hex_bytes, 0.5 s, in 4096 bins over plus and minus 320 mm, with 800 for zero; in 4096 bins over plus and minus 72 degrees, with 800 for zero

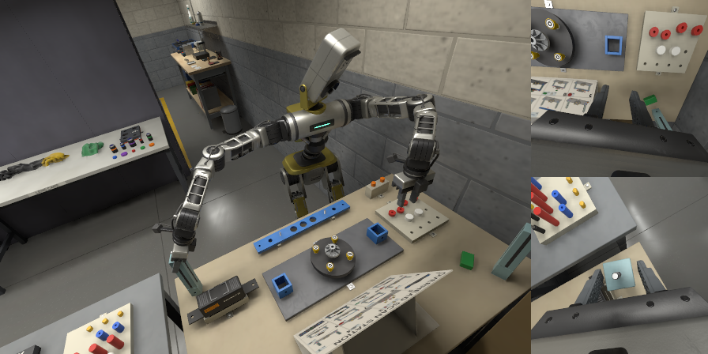R -426 704 490, -49 87 -7, -14 0 99, 60. L 382 650 602, 0 100 0, 96 0 27, 37. Base. Camera 1685, -10 61 78, 99 16 0

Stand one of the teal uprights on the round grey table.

7DE80083B7FD8027FFD35800800800800800800A8C800800800
